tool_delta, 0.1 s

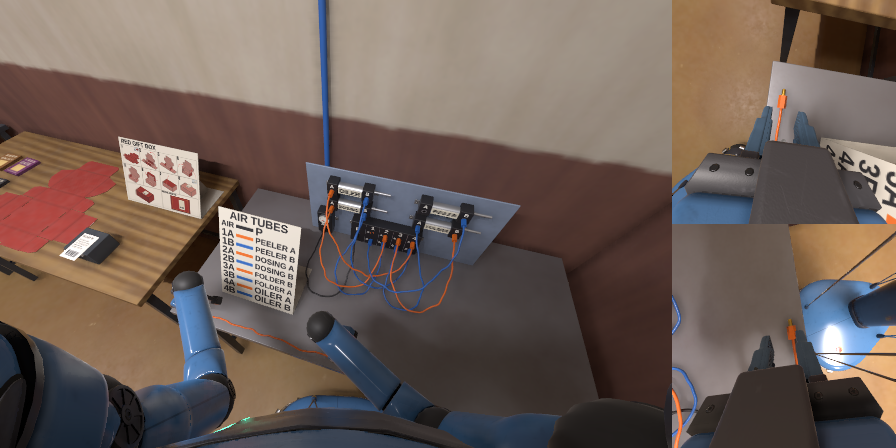R 64 872 180, 45 88 -13, -30 1 -95, 31. L -507 862 353, -45 88 15, 32 0 95, 31. Base. Camera 1722, 0 78 62, 100 0 0

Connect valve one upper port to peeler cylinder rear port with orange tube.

R489510513493500509500 L497500526501499498500 B500500500
